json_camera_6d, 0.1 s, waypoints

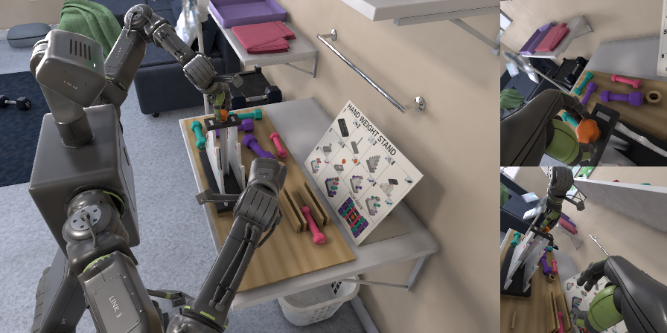R 28 46 851, 9 36 93, 15 -93 34, 35, tips 15 22 124, 24 72 125, 6 72 125, -10 40 66, -21 39 60. L -90 -172 1174, 1 75 66, -27 64 -72, 35, tips 14 -22 125, 25 -72 126, 7 -72 126, -10 -40 66, -22 -39 59. Base. Camera 953, -1 -75 -66
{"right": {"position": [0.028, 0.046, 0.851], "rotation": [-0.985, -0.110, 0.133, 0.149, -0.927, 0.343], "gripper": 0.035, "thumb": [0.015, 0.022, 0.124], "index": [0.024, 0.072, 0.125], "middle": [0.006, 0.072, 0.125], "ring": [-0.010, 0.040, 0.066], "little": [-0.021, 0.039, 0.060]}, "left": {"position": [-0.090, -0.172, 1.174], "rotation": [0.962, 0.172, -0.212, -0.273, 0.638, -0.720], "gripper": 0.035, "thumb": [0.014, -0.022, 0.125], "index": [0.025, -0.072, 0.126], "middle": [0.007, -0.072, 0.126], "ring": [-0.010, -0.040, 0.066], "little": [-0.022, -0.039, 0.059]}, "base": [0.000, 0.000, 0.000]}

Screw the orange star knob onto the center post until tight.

{"right": {"position": [0.027, 0.045, 0.852], "rotation": [-0.985, -0.109, 0.134, 0.149, -0.927, 0.344], "gripper": 0.035, "thumb": [0.016, 0.023, 0.124], "index": [0.024, 0.071, 0.125], "middle": [0.006, 0.072, 0.125], "ring": [-0.010, 0.040, 0.066], "little": [-0.021, 0.039, 0.060]}, "left": {"position": [-0.091, -0.171, 1.174], "rotation": [0.961, 0.175, -0.212, -0.275, 0.634, -0.722], "gripper": 0.020, "thumb": [0.017, -0.034, 0.121], "index": [0.023, -0.067, 0.124], "middle": [0.006, -0.067, 0.124], "ring": [-0.010, -0.040, 0.064], "little": [-0.021, -0.040, 0.057]}, "base": [0.000, 0.000, 0.000]}
